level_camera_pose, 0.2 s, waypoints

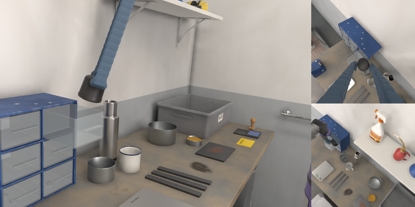R -161 123 866, -30 95 6, -19 -12 97, 67. Camera 513, 2 22 98, 100 -8 0
R460531466470595506481488597067

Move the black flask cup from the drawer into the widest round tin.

R469533476461591513488482598050
